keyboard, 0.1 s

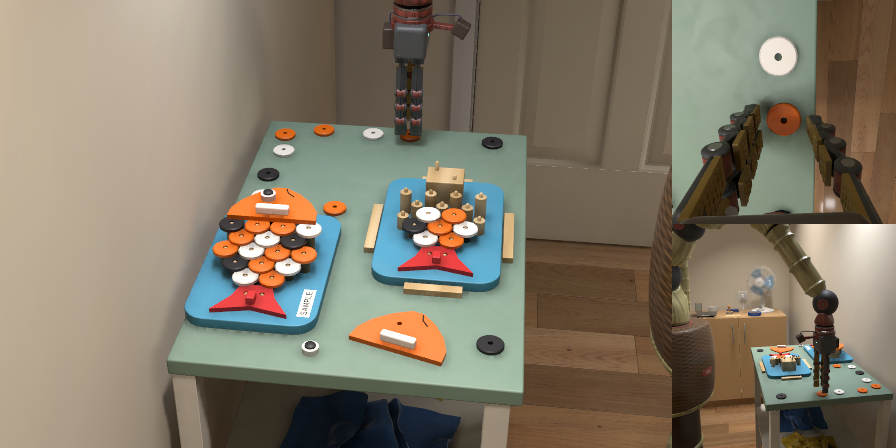R 113 848 1634, 0 100 0, 15 0 99, 43. Base. Camera 1669, -1 55 84, 100 2 0

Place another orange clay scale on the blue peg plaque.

> d1 f4
